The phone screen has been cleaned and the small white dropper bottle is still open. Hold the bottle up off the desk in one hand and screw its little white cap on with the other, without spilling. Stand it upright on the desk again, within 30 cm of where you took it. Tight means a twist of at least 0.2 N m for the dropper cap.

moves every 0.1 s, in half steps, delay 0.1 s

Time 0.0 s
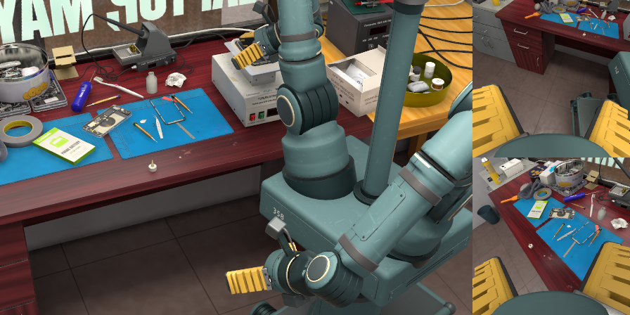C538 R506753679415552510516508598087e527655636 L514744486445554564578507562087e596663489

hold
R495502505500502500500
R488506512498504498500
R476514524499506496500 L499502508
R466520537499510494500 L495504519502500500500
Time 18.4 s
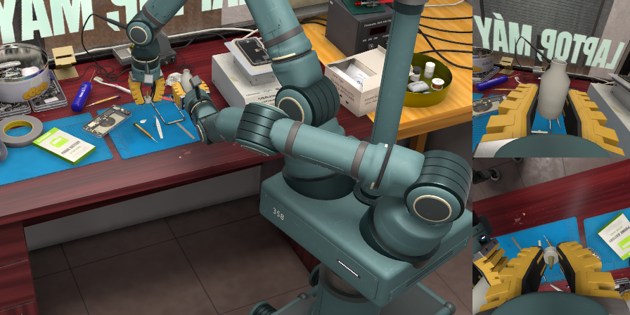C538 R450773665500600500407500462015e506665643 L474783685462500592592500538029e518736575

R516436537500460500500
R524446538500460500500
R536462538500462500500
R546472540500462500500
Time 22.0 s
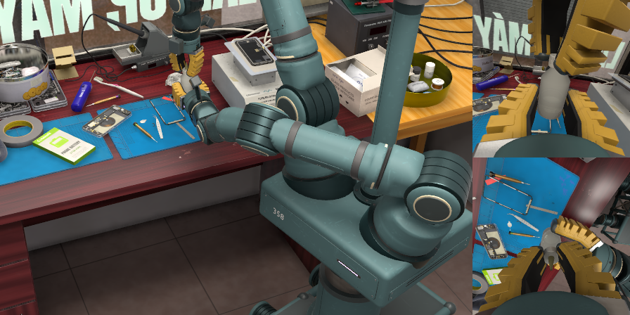C538 R474769686500600500586500448016e515661641 L474783685462500592592500538029e518736575

R500502500500502500490
R500502498500522500500
R500502498500546500500
R500502500500576500500
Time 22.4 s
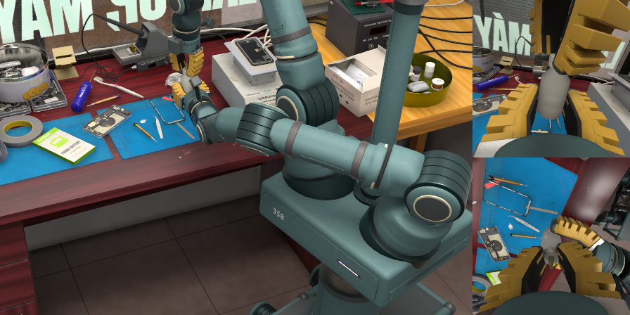C538 R474769686500600500577500436015e515661641 L474783685462500592592500538029e518736575

R502504500500596500495
R502504500500608500500
R500504498500612500500
R500504500500614500500
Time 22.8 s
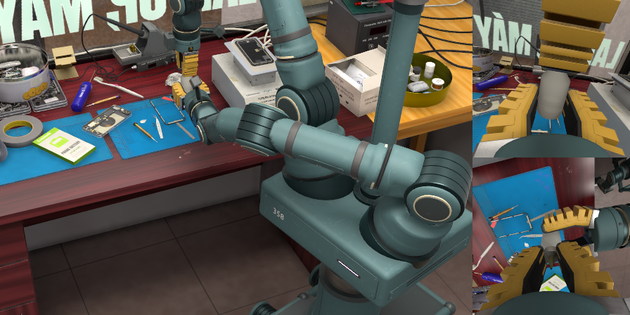C538 R474769686500600500515500401013e515661641 L474783685462500592592500538029e518736575

R500504500498610500500
R502504500498612500500
R502504500500612500500 L500498500500500500490
R500504498500614500500
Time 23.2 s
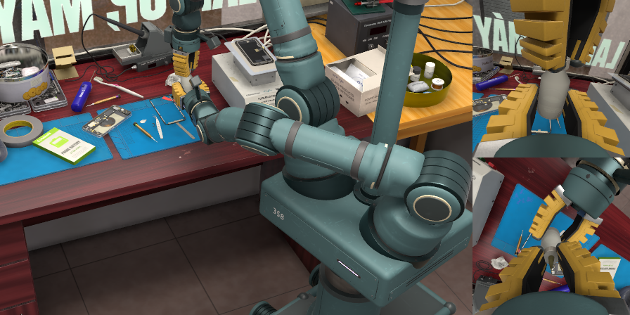C538 R474769686500600500442500419014e514661641 L474783685462500593593500538029e518736575

R500504498500610500505
R500504500500610500500
R502504500500612500500 L500498500
R502504500498610500500 L500498500500500500490
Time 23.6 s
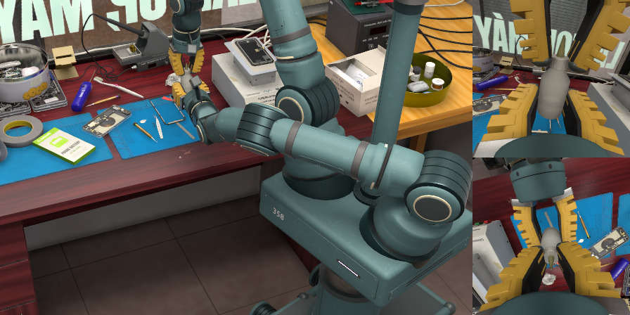C538 R474769686500600500402500482014e514661641 L474783685462500593593500538028e518736575

R502504500498614500500 L500498500500500500490
R500504500500612500500 L498498500500500500490
R500504498500612500500
R500504498500612500500
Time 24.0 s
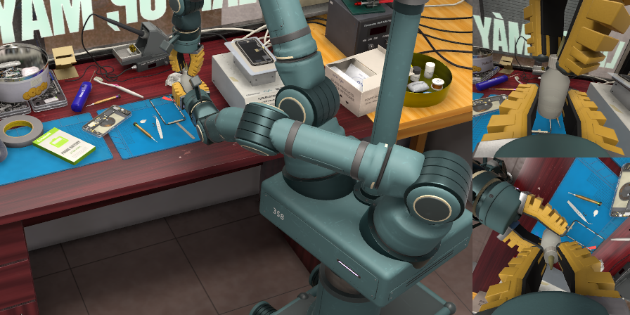C538 R474769686500600500418500558014e514661640 L474783685462500593593500538028e518736575

R502504498500610500500
R502504500500610500500
R502504500498612500500
R502504500498610500500
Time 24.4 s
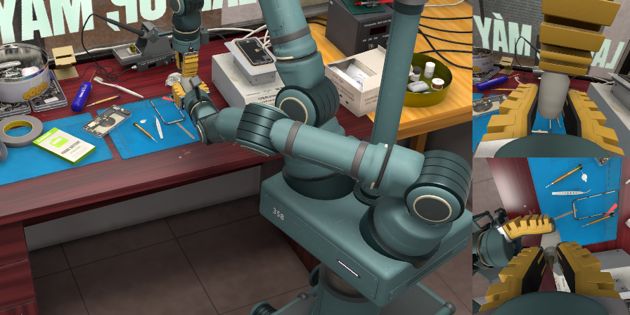C538 R474769686499600500481500598014e513661640 L474783685462500593593500538028e518736575

R502504500500614498500
R502504498500614498500 L500498500
R502504498500606500500
R502506498500572500500
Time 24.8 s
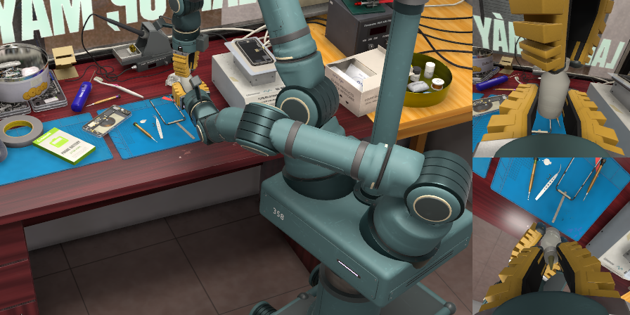C538 R474769686500600500555500583014e513661640 L474783685462500593593500538028e518736575

R502506500500538500500
R502504500500518498500e487502494
R502506500498512498500e480504489
R500506498498512500500e476504484
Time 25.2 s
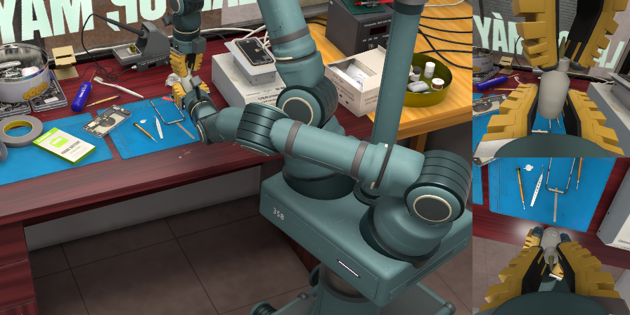C538 R474769686500600500570500571014e511661639 L474783685462500593593500538028e518736575

R500504498500514500500e477504482
R502502498500514500500
R502504498500512498500e480504485
R502504500500512498500e476504484
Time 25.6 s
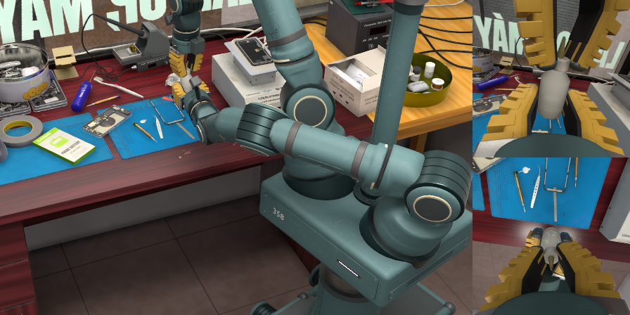C538 R474769686500600500576500565015e508661636 L474783685462500593593500538028e518736575

R500504500500508500500
hold
R502504500500502500500
hold
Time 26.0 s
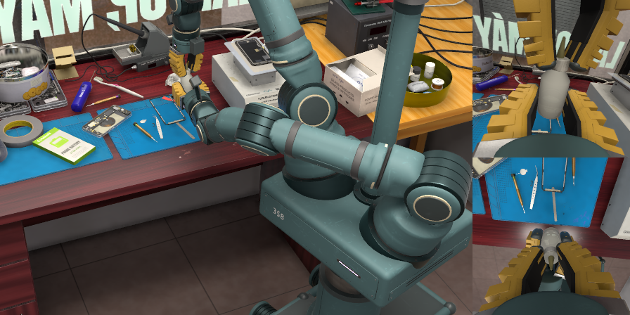C538 R474769686500600500578500562015e507661635 L474783685462500593593500538028e518736575

R500504498
hold
hold
L500496500
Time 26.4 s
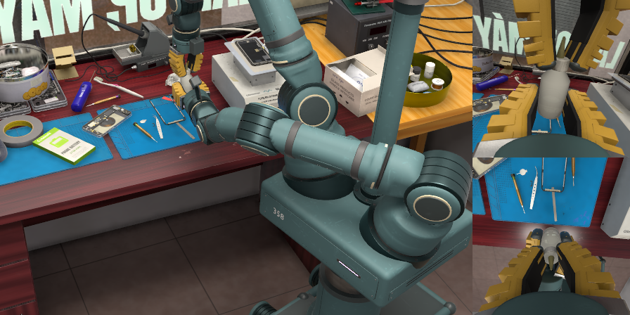C538 R474769686500600500579500562015e507661635 L474783685462500593593500538028e518736575

hold
hold
R502504500500500500516
hold
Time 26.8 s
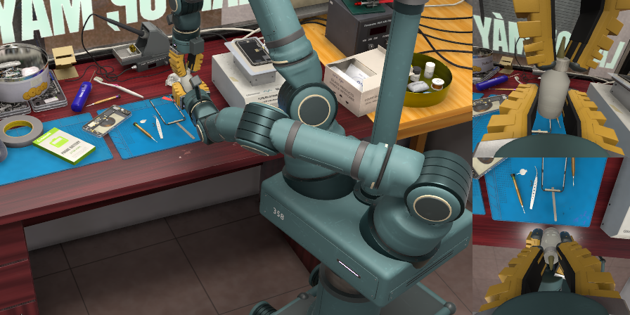C538 R474769686500600500579500562015e507661635 L474783685462500593593500538028e518735575

hold
hold
R500500500500494500500
R500500500500468500500
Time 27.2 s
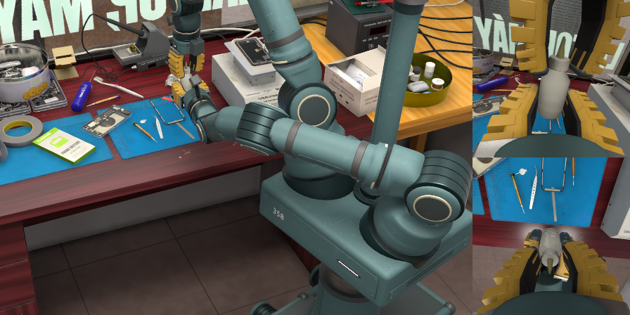C538 R474770686500600500578500563029e506662635 L474782685462500593593500538028e518735575

R500500500500436500500
R500500500500410500500
R500500500500394500500
R500500500500388500500
